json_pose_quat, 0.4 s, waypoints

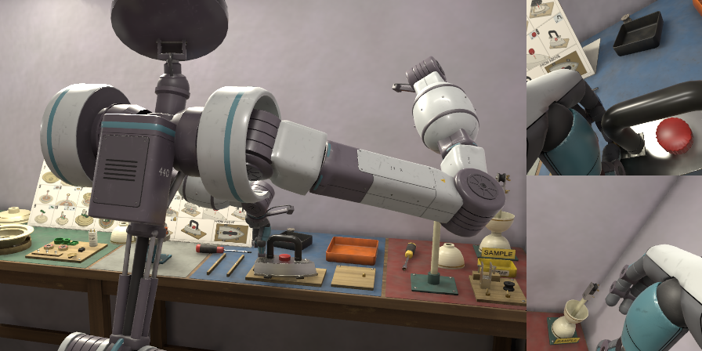R 763 -562 484, 34 -17 -93, 83 -41 37, 46, tips 22 25 153, 34 91 155, 9 91 154. L 622 -7 63, 0 1 -100, -90 -44 0, 0, tips 23 -44 133, 27 -68 136, 9 -54 90. Base. Camera -988 -625 677, 92 35 -20, 35 -93 0
{"right": {"position": [0.763, -0.562, 0.484], "rotation": [0.163, 0.832, 0.520, 0.100], "gripper": 0.046, "thumb": [0.022, 0.025, 0.153], "index": [0.034, 0.091, 0.155], "middle": [0.009, 0.091, 0.154]}, "left": {"position": [0.622, -0.007, 0.063], "rotation": [0.002, -0.847, 0.531, 0.004], "gripper": 0.000, "thumb": [0.023, -0.044, 0.133], "index": [0.027, -0.068, 0.136], "middle": [0.009, -0.054, 0.090]}, "base": [0.000, 0.000, 0.000]}

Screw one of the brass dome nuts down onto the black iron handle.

{"right": {"position": [0.763, -0.561, 0.484], "index": [0.034, 0.091, 0.154]}, "left": {"position": [0.627, -0.006, 0.062], "rotation": [-0.001, -0.548, 0.836, 0.002], "thumb": [0.023, -0.043, 0.133], "index": [0.027, -0.069, 0.136]}}
